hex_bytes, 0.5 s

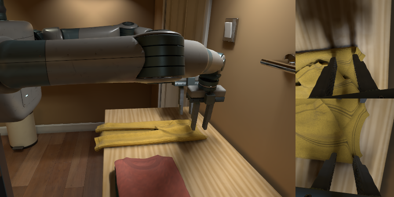R 211 377 751, -3 99 14, 99 0 17, 36. L 182 373 884, 1 99 -14, 99 1 17, 36. Base. Camera 1215, 1 34 94, 100 -3 0

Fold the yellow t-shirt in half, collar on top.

80080482D800800800B7580882284D800800800B8D800800800
